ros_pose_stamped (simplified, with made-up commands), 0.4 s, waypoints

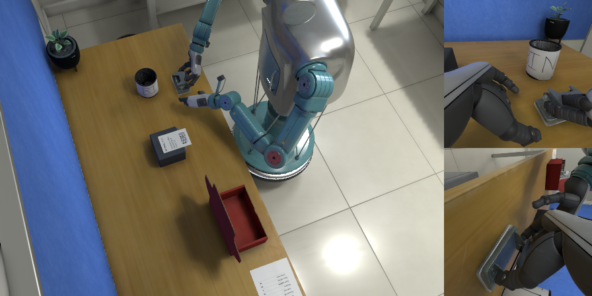R 477 -117 30, 70 6 -71, -11 99 -2, 43, tips 17 9 125, 13 88 125, 7 46 60. L 464 -18 49, 12 -70 -71, -99 -15 -2, 48, tips 15 -4 124, 16 -90 125, 6 -44 74. Base. Camera 670 928 1600, -16 -40 -90, -97 25 6
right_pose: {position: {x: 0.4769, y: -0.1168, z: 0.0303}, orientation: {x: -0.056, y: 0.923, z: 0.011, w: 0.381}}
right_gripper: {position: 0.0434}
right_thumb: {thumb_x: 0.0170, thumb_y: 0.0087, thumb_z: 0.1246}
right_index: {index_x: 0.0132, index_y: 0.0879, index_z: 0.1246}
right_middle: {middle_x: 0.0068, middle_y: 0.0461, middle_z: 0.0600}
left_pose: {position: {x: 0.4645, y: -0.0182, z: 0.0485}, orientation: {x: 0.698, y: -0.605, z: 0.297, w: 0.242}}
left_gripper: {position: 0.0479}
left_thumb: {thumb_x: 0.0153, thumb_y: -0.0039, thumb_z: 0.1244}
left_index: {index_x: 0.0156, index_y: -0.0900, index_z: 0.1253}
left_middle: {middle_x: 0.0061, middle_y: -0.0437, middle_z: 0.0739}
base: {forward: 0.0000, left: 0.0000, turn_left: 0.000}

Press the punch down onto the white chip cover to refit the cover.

right_pose: {position: {x: 0.4768, y: -0.1176, z: 0.0284}, orientation: {x: -0.057, y: 0.921, z: 0.010, w: 0.385}}
right_gripper: {position: 0.0277}
right_thumb: {thumb_x: 0.0206, thumb_y: 0.0573, thumb_z: 0.1090}
right_index: {index_x: 0.0204, index_y: 0.0394, index_z: 0.1109}
right_middle: {middle_x: 0.0068, middle_y: 0.0449, middle_z: 0.0624}
left_pose: {position: {x: 0.4647, y: -0.0184, z: 0.0483}, orientation: {x: 0.698, y: -0.605, z: 0.297, w: 0.242}}
left_gripper: {position: 0.0475}
left_thumb: {thumb_x: 0.0151, thumb_y: -0.0043, thumb_z: 0.1245}
left_index: {index_x: 0.0156, index_y: -0.0898, index_z: 0.1253}
left_middle: {middle_x: 0.0061, middle_y: -0.0436, middle_z: 0.0733}
base: {forward: 0.0000, left: -0.0002, turn_left: 0.000}
